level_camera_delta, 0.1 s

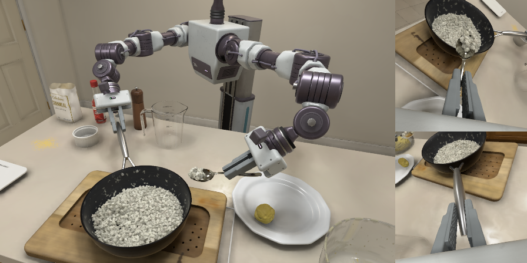R -234 423 679, 32 60 -73, -92 1 -39, 16. L 74 404 464, -78 63 -3, -18 -17 97, 6. Camera 544, 1 52 85, 100 -3 0

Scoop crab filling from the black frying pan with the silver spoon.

R501500500500499500486 L546510508500505500494
